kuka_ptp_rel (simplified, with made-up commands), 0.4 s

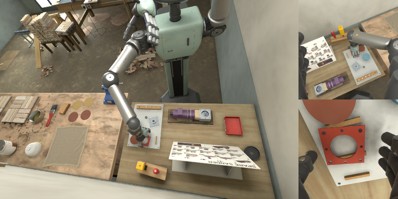R joints 94 38 -119 71 -67 12 -35, 609 -335 38, -2 0 -100, -94 34 2, 99, tips 0 -60 145, 23 58 147, 0 56 146, -23 58 147. L joints 163 -1 -82 80 -78 25 -120, 388 -188 707, 69 -38 -61, -58 -80 -15, 126, tips 0 76 145, 23 -74 147, 0 -74 147, -23 -74 147. Torso joints 794. Base. Camera 901 -93 1087, -50 -15 -85, 5 98 -21

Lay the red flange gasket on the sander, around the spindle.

R: PTP_REL {A1 -1.65, A2 -0.47, A3 -0.13, A4 -1.08, A5 1.32, A6 -0.44, A7 -0.25}
R: SET_thumb({thumb_x 0.0, thumb_y 1.7, thumb_z 0.0})
R: SET_index({index_x 0.0, index_y -0.6, index_z 0.0})
R: SET_middle({middle_x 0.0, middle_y 0.1, middle_z 0.0})
R: SET_ring({ring_x 0.0, ring_y -1.6, ring_z 0.0})
